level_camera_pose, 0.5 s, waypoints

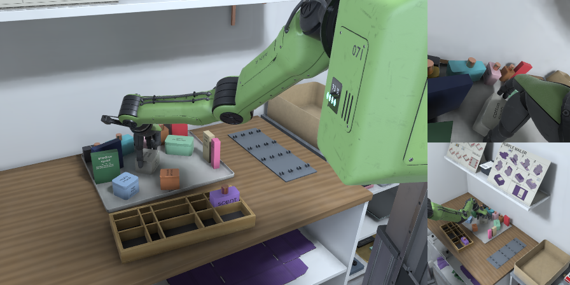R -192 612 1032, 0 100 0, 20 0 98, 86, tips 15 -4 125, 24 97 125, 6 97 125, -10 40 66. Base. Camera 662, 1 48 88, 100 -2 0
R452653508500600500520500598086t500500500i500500500m500500500r500500500 B500500500

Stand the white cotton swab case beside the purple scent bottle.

R452653508500600500520500598076t501504500i497495501m498493500r500500499 B501500499
